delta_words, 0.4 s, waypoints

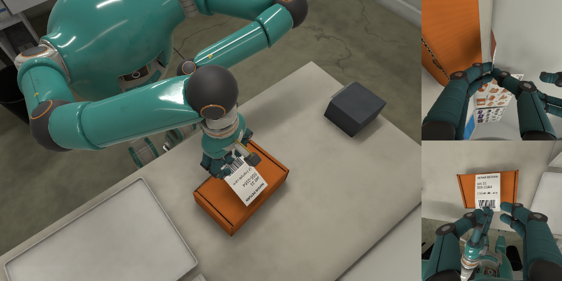R 13 552 280, 12 99 6, -72 13 -69, 28, tips 0 -23 145, 12 22 147, -12 22 146. L 7 642 328, 36 35 -86, 26 -93 -27, 0, tips 0 7 144, 12 -4 146, -12 -5 146. Base. Camera 794, -4 86 51, 100 5 0

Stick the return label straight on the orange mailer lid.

R right 32 down 73 near 14 tipnear 3 tipleft 3 open 1t500500500i500500500 L left 4 down 44 away 2 tipaway 6 tipleft 6t500478487i500517490m500517492 B500500500
